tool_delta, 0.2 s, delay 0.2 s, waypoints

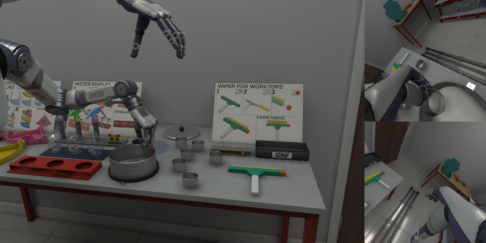R -63 75 734, 0 100 0, 98 0 -20, 96, tips 15 -12 123, 21 106 124, 4 106 125, -13 107 122, -28 104 102. L -163 449 1060, -5 100 4, -78 -6 62, 0, tips 15 -39 124, 24 -52 126, 6 -52 125, -10 -41 57, -22 -41 51. Base. Camera 583, -1 33 95, 100 4 0

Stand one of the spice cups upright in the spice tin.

R500499500500500500500 L479579510498500507501t501487495i498506498m500505497r499498499l501500500
